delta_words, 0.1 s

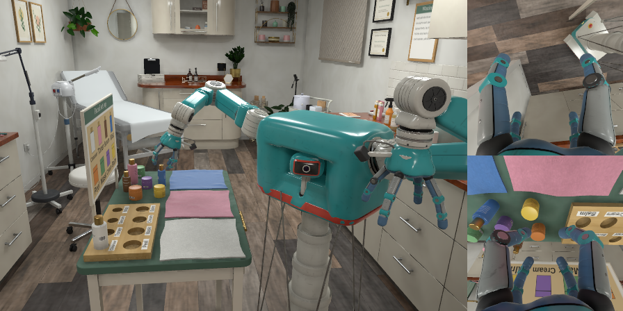R -272 444 1359, -40 92 -3, -56 -27 -78, 60, tips 0 -37 123, 36 0 123, 0 37 123, -37 0 123. L 324 290 631, 0 100 1, -66 -1 75, 126, tips 0 73 123, 73 0 123, 0 -73 123, -73 0 123. Base. Camera 1426, 1 29 96, 100 -2 0

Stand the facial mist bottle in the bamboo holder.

R right 6 down 3 away 47 cw 3 tipleft 1 open 1t500500501i501500500m500501500r500500500 L right 0 B500500500
